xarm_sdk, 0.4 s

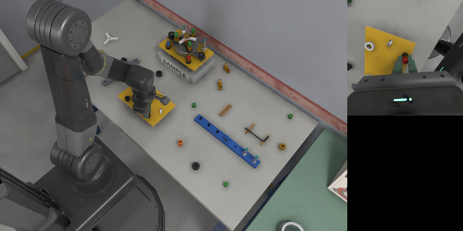R 366 22 73, -1 0 -100, -91 -41 1, 14. Base. Camera 34 -464 1068, 35 35 -87, 69 -72 -1
arm.set_servo_cartesian([365.8, 21.6, 73.3, 179.6, 0.0, -65.6])
arm.set_gripper_position(111)
base.move(0.0, 0.0, 0.0)

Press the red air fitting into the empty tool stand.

arm.set_servo_cartesian([366.0, 20.9, 72.3, 179.7, -0.2, -65.8])
arm.set_gripper_position(196)
